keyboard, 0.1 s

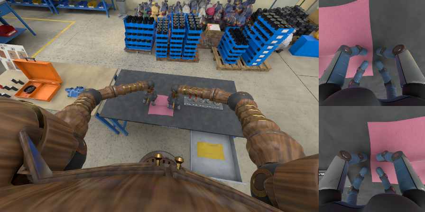R 146 925 544, 7 100 4, -54 0 84, 46, tips 0 -33 178, 33 -1 178, 0 32 178, -33 0 178. L -90 925 595, -5 100 7, -84 0 -55, 41, tips 0 32 178, 32 0 177, 0 -28 177, -28 0 177. Base. Camera 1744, 0 86 50, 100 0 0

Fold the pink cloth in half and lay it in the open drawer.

R> a1 w2 z4 L> d2 w2 z2 thumb 0 6 2 index 7 0 3 middle 0 -11 4 ring -10 0 4
